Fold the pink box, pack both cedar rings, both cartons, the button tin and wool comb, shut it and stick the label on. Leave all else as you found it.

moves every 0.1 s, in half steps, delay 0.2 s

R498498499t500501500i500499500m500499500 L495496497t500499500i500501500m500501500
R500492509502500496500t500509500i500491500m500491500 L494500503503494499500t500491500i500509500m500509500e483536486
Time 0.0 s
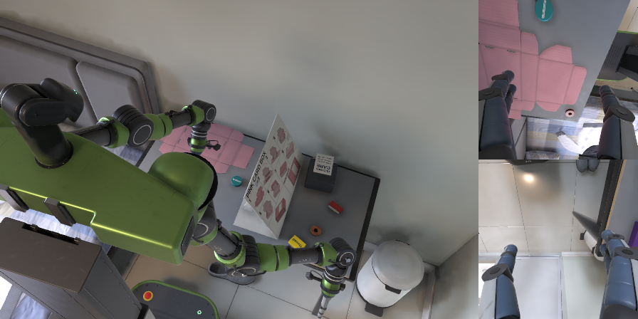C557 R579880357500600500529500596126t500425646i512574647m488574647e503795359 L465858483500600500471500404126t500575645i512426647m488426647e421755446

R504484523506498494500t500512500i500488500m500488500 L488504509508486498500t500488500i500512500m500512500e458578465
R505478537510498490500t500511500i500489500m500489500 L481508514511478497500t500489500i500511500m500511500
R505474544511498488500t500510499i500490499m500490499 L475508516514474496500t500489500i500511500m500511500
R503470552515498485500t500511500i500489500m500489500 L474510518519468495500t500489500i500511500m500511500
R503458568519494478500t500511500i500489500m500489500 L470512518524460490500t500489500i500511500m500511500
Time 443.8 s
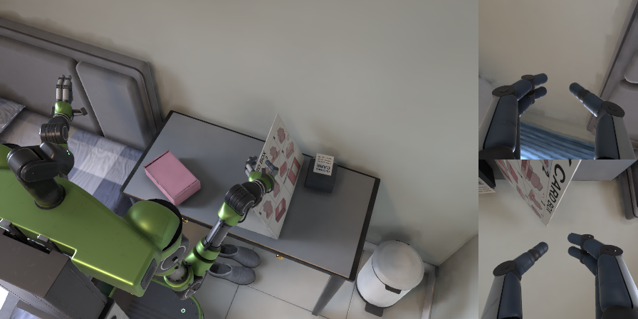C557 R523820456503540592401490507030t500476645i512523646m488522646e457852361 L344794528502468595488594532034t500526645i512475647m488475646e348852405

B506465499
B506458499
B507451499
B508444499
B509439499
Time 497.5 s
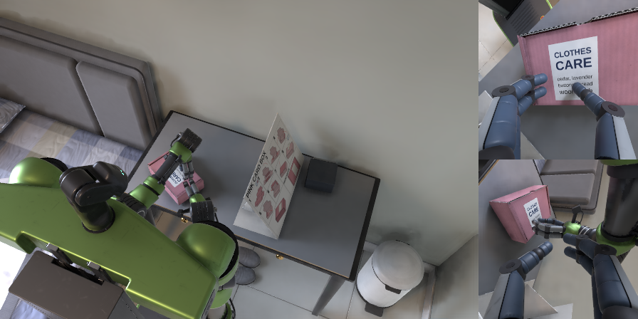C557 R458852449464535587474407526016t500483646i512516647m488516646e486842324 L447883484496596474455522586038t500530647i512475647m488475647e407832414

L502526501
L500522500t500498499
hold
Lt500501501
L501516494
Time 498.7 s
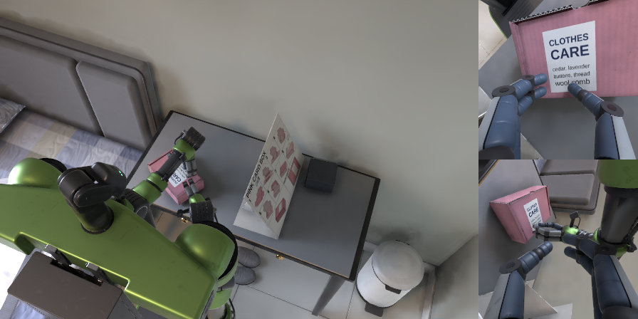C557 R457852449464535587474407526016t500483646i512516647m488516646e486842324 L450884488496597475454520587031t500523644i512475647m488475647e410830417

Lt500507503
hold
Lt500508502
hold
Lt500508502
L501514494t500509502
L501498494
L499482497498500499500
L486482513516500509500t500508502
L476486528532500517500
L475494525532500516500t500497499
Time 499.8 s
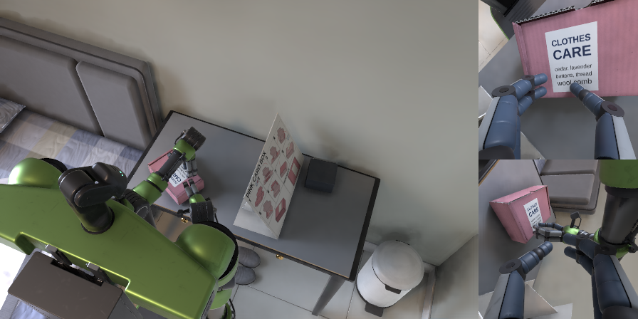C557 R458852449464535587474407526016t500483646i512516647m488516646e486842324 L450883487496597475454521587036t500528646i512475647m488475647e410830416

L485502515t500494498
L493512505t500494498
L497524501504500502500
L498530499
L501530498t500499500
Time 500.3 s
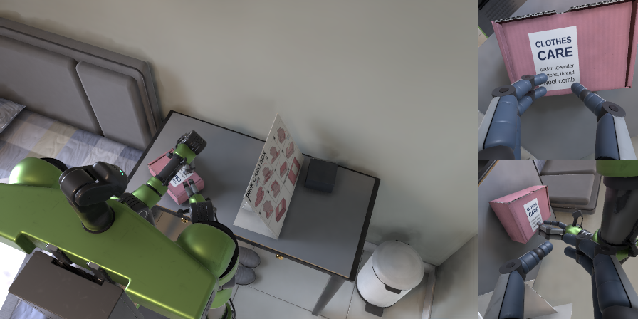C557 R458852449464535587474407526016t500483646i512516647m488516646e486842324 L447882492489599490453504588036t500528646i512475647m488475647e409832413

L499522497
hold
Lm500501501
Lt500498500i500502499m500501500
Lt500495499i500504499m500504500
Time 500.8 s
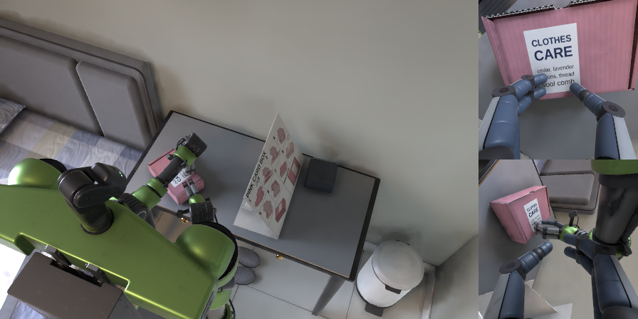C557 R457852448464534587474407526016t500483646i512516647m488516646e486842324 L446885492488599491453502588035t500527645i512475647m488474646e409832413

Lt500493499i500505499m500505500
Lt500493499i500505499m500507500
Lt500494499m500506500
Lt500497500i500501500
Lt500500501i500498501m500504501
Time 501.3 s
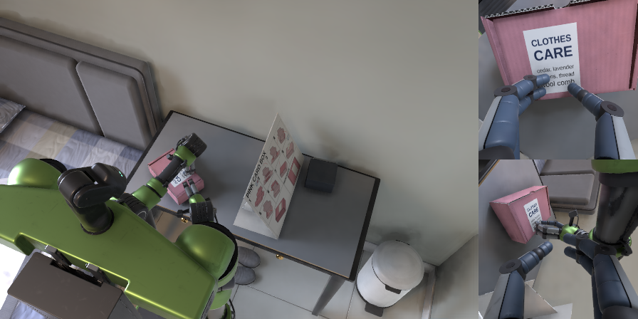C557 R457852449464534587474407526016t500483646i512516647m488516646e486842324 L446885492489599491454503589028t500522644i512480646m488474645e409832413

Lt500502501i500497501m500503501
Lt500503501m500502501
Lt500504501i500497500
Lm500501501
hold
Lt500505502
L498520499i500499501m500500502
L498524499
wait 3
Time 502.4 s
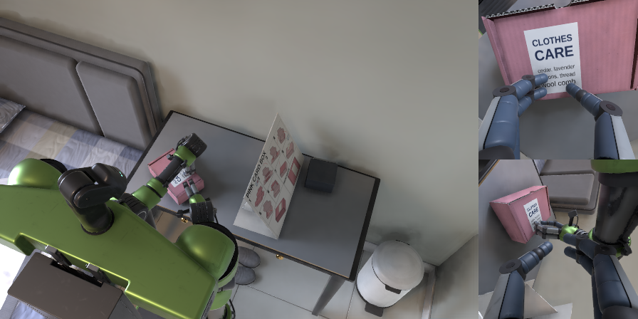C557 R457852448464534587474407526016t500483646i512516647m488516646e486842324 L447885492489599491454503589028t500520643i512476647m488475645e409832413

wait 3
L498518499
L498506499
L498494499
L498482499
L488478493
L470480479
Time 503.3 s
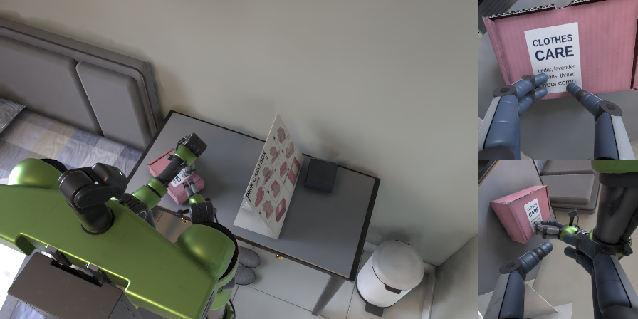C557 R458852449464535587474407526016t500483646i512516647m488516646e486842324 L447885492489599490454503589029t500522644i512476647m488476646e409832413

L465494472t500502500i500499500
L471512477t500501500
L486528488
L495536497
L498534499
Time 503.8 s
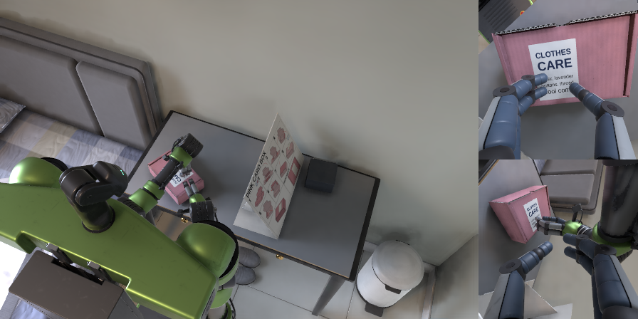C557 R458852449464535587474407526016t500483646i512516647m488516646e486842324 L443883489488599490453503588033t500526645i512475647m488475647e405834410

L501528498
Lm500501501
Lt500502501
hold
hold
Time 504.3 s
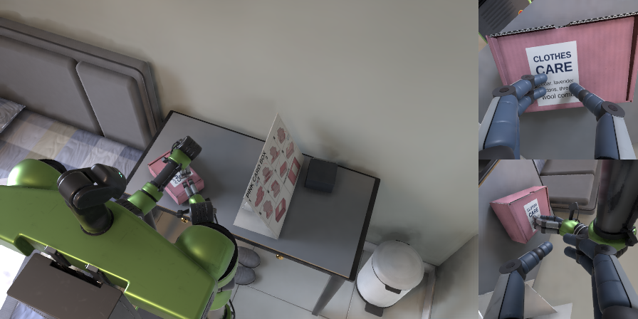C557 R457852448464534587474407526016t500483646i512516647m488516646e486842324 L442885489489599491453502588033t500525645i512475647m488474646e405834410

Lt500502502m500501502
hold
Lt500503502
hold
L501514498m500502502
L501492498
L493480492t500503502
L478480481t500503501
L472490476t500501500m500499500
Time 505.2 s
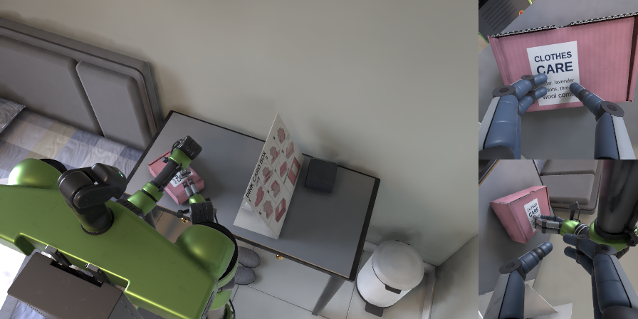C557 R458852449464535587474407526016t500483646i512516647m488516646e486842324 L442885488488599490453503588034t500527646i512475647m488476647e405834409

L477508476t500498499m500499499
L487524486
L496534495
L500532500
hold
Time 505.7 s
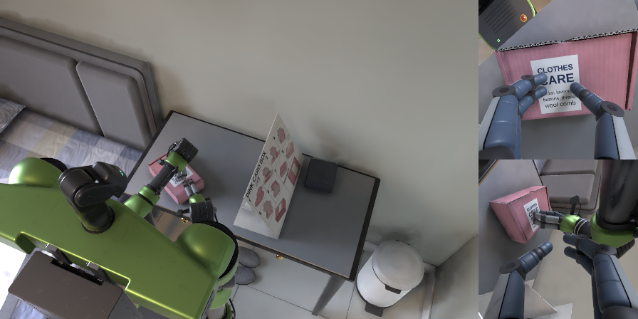C557 R457852449464535587474407526016t500483646i512516647m488516646e486842324 L438885485488599490453503588034t500527646i512475647m488475647e402836406

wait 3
Lm500502501
Lt500501501
hold
hold
Lt500502501m500503502
L501526498
hold
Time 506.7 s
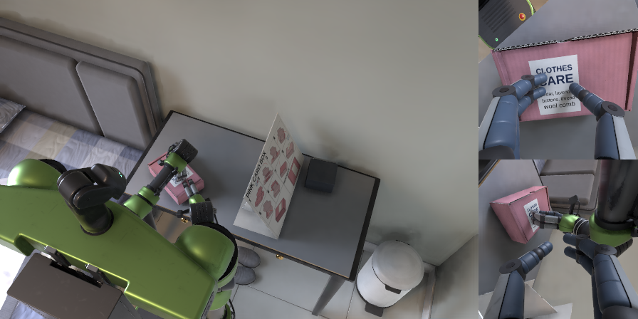C557 R457852448464534587474407526016t500483646i512516647m488516646e486842324 L438885485489599491453502588034t500526645i512475647m488474646e402836406

hold
L500502500
L499482497t500501502
L486478488
L473482478t500500501
L472498476t500499499m500499499
L481516480
L493530492
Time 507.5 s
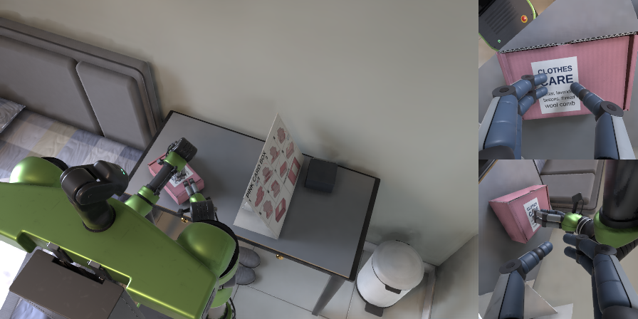C557 R458852449464535587474407526016t500483646i512516647m488516646e486842324 L438884485488599490453503588035t500528647i512475647m488476648e401837405

L498536499
L500528500
hold
L501526498
hold
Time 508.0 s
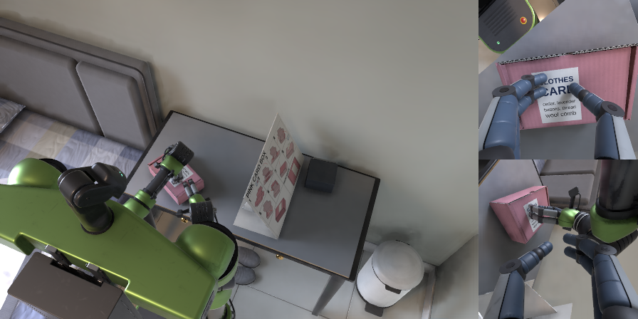C557 R457852448464534587474407526016t500483646i512516647m488516646e486842324 L434886482488599491453503588034t500525645i512475647m488474646e399838402

hold
Lm500501502
Lt500502502
hold
Lm500502502
L501522498t500503502
L501502498m500502502
L497482496
L484478487
L471482475
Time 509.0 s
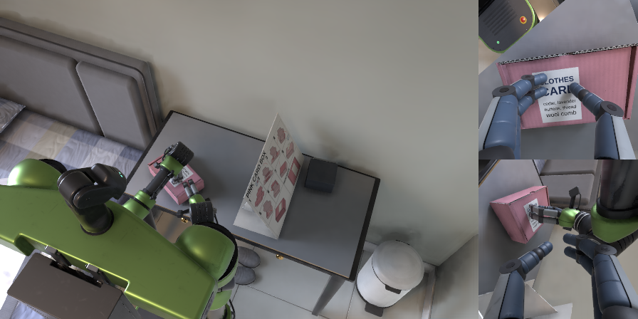C557 R457852448464534587474407526016t500483646i512516647m488516646e486842324 L435885482488599491453502588034t500526646i512475647m488475647e399838402

L470498472t500499499m500499499
L479516479
L491530491
L499536497
L500528500
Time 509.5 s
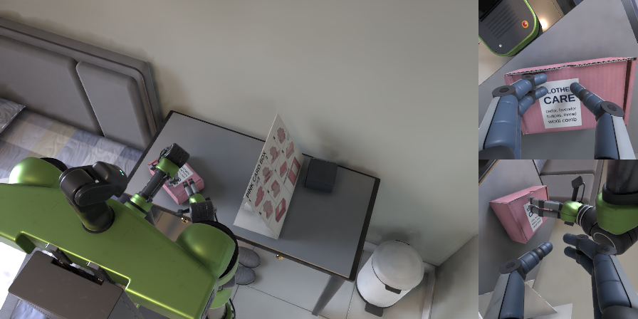C557 R457852449464534587474407526016t500483646i512516647m488516646e486842324 L431885479488599490453503588034t500527646i512475647m488475647e396839399

hold
L501526498
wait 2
Lm500502501
hold
Lt500502501
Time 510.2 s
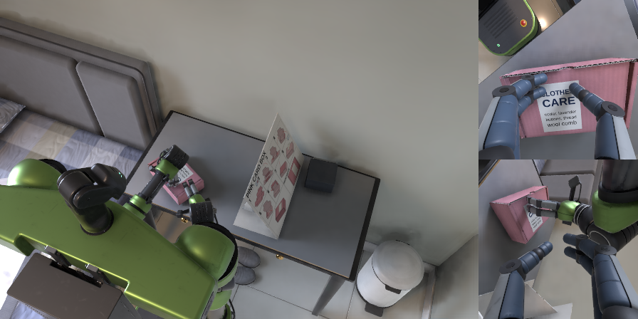C557 R457852448464534587474407526016t500483646i512516647m488516646e486842324 L430886479488599491453502588034t500526645i512475647m488474646e396839398

Lm500502502
Lm500503502
hold
Lt500502502
hold
Lm500502502
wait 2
L501502498
L498476499
L493450501m500502501
L485428503m500501500
L477418501t500499499m500499499
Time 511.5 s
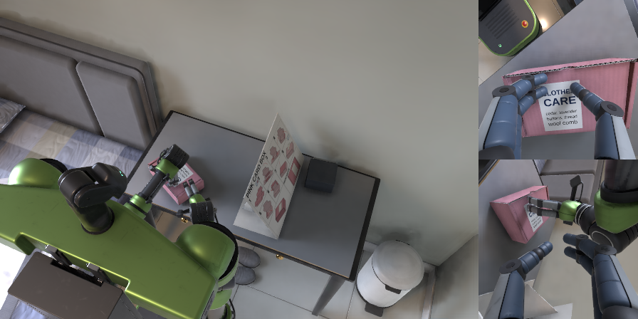C557 R458852449464535587474407526016t500483646i512516647m488516646e486842324 L430885479488599490453503588035t500528647i512475647m488476648e396840398

L470418500
L468422500m500498499
L468424505
L468424505
L469428506
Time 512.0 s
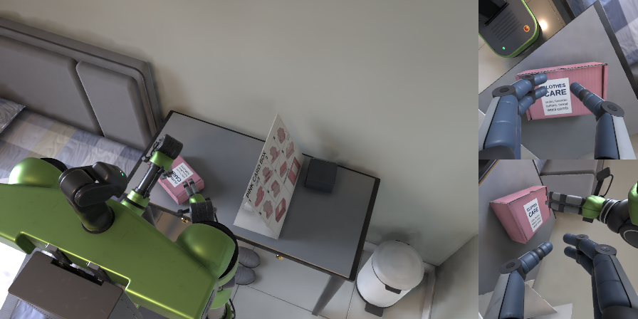C557 R457852449464535587474407526016t500483646i512516647m488516646e486842324 L426869479488599490453503588034t500527646i512475647m488475647e396839400

L477448501
hold
L495488497
hold
hold
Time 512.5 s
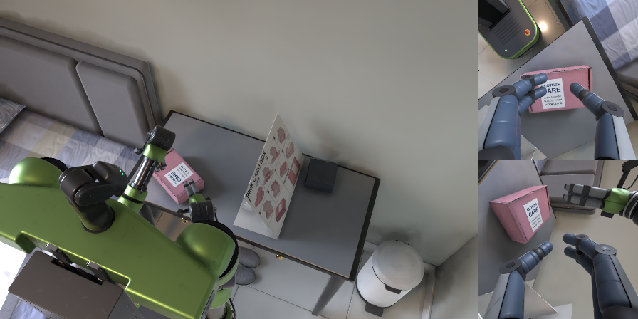C557 R458852449464535587474407526016t500483646i512516647m488516646e486842324 L421858480488599490453503588035t500527646i512475647m488475647e396838402

hold
hold
hold
hold
hold
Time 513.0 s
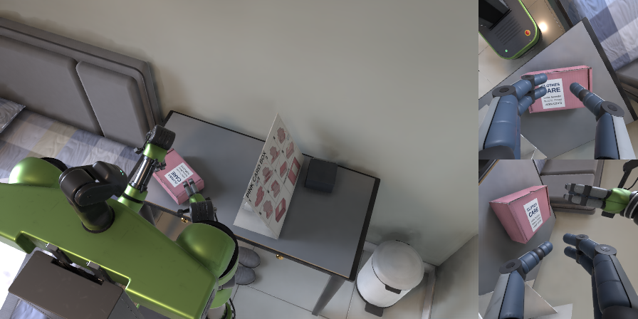C557 R458852449464535587474407526016t500483646i512516647m488516646e486842324 L421858480488599490453503588035t500527646i512475647m488475647e396838403

hold
hold
hold
hold
hold
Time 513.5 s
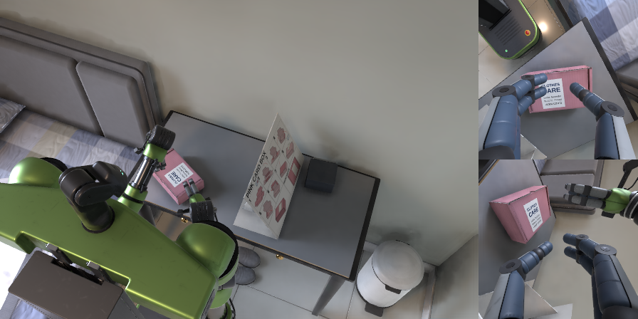C557 R458852449464535587474407526016t500483646i512516647m488516646e486842324 L421858480488599490453503588035t500527646i512475647m488475647e396838403

done
